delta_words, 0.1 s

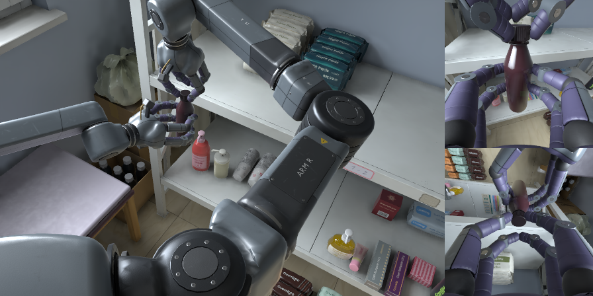R -62 640 822, 10 96 25, -92 0 39, 20, tips 21 -20 176, 22 19 175, -22 7 171, -22 -8 171. L -70 735 804, 69 28 67, 70 -2 -71, 42, tips 22 29 175, 22 -32 176, -22 -32 175, -22 29 174. Camera 1299, 4 73 69, 100 -5 0

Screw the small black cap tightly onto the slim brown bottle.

R right 1 away 1 tipaway 0 close 14t500503499i500495499m500498500r500502500 L left 1 near 1 tipaway 1 close 16t500481493i500532488m500533488r500469488
